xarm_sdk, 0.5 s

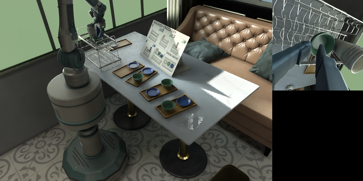R 388 291 983, 2 37 -93, 4 93 37, 17. Base. Camera -389 -1217 1717, 46 64 -62, 78 -63 -7
arm.set_servo_cartesian([387.6, 290.7, 982.8, 158.3, 0.4, 177.3])
arm.set_gripper_position(161)
base.move(0.0, 0.0, 0.0)

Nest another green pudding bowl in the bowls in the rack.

arm.set_servo_cartesian([392.1, 206.6, 1052.3, 159.1, 0.6, 177.8])
arm.set_gripper_position(208)
